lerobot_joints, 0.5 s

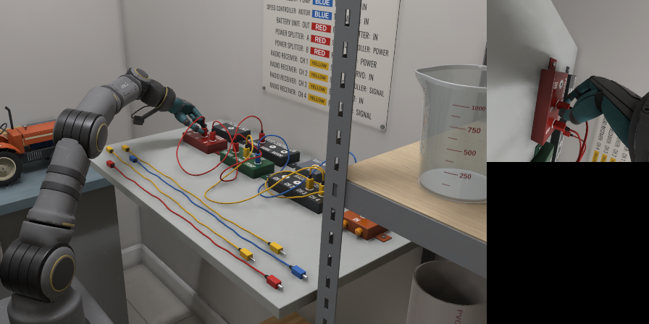R joints -32 34 15 60 -61 63 13, 581 258 42, 36 -63 -69, 87 50 -1, 3, tips 11 31 103, 13 55 105, 6 38 53. Torso joints 323. Base. Camera -134 -864 511, 56 73 -39, 80 -61 0
{"j1.pos": -32.1, "j2.pos": 33.9, "j3.pos": 14.5, "j4.pos": 59.6, "j5.pos": -61.2, "j6.pos": 62.9, "j7.pos": 13.3, "grip.pos": 4, "thumb_x.pos": 10.6, "thumb_y.pos": 30.8, "thumb_z.pos": 103.2, "index_x.pos": 12.6, "index_y.pos": 54.6, "index_z.pos": 105.0, "middle_x.pos": 5.7, "middle_y.pos": 38.3, "middle_z.pos": 53.1, "t1.pos": 322.5, "forward.pos": 0.0, "left.pos": 0.0, "turn_left.pos": 0.0}

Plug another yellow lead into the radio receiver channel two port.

{"j1.pos": -33.8, "j2.pos": 34.6, "j3.pos": 16.5, "j4.pos": 50.4, "j5.pos": -57.3, "j6.pos": 69.2, "j7.pos": 10.2, "grip.pos": 12, "thumb_x.pos": 12.5, "thumb_y.pos": 24.3, "thumb_z.pos": 104.2, "index_x.pos": 12.6, "index_y.pos": 55.4, "index_z.pos": 105.1, "middle_x.pos": 5.7, "middle_y.pos": 38.3, "middle_z.pos": 58.2, "t1.pos": 322.8, "forward.pos": 0.0, "left.pos": 0.0, "turn_left.pos": 0.0}
